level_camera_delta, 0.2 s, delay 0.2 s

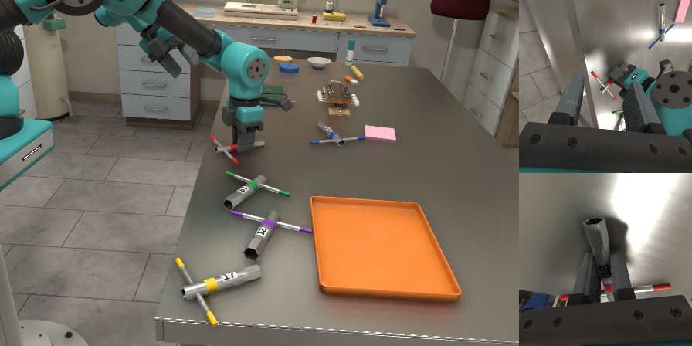R -11 483 1048, 1 100 -1, 45 -1 -89, 16. L -159 331 1148, 62 78 8, 76 -58 -29, 48. Camera 497, 3 47 88, 100 -6 0

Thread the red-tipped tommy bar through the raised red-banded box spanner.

R500499500500500500485 L498499523459441502503
